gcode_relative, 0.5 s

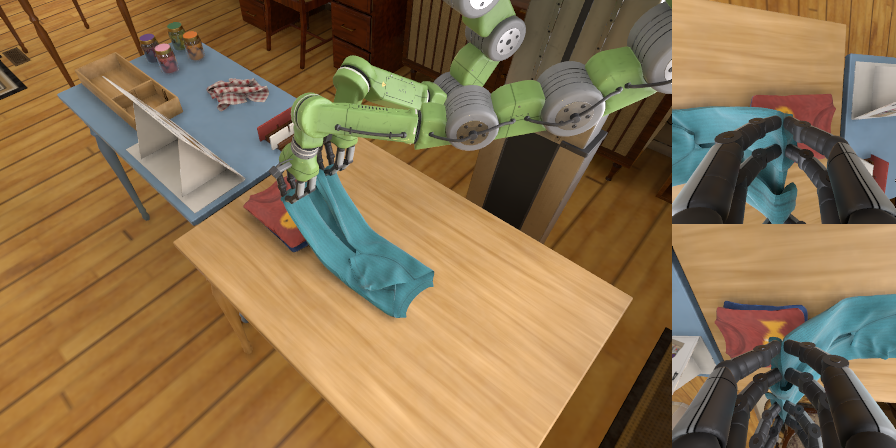R 380 -328 192, 23 -13 -96, 3 99 -13, 0, tips 18 -9 147, 18 7 147, -18 7 147, -18 -9 147. L 506 -337 193, 16 -27 -95, -4 -96 26, 0, tips 18 6 147, 18 -10 147, -18 -9 147, -18 8 147. Base. Camera 934 279 972, -43 -46 -78, -70 71 -4

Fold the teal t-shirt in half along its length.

T1 G91 G1 X0.5 Y-5.4 Z4.5 A-0.3 B-0.2 C0.0 S0.0
T2 G91 G1 X0.2 Y-5.3 Z4.4 A-0.4 B-0.5 C0.0 S0.0
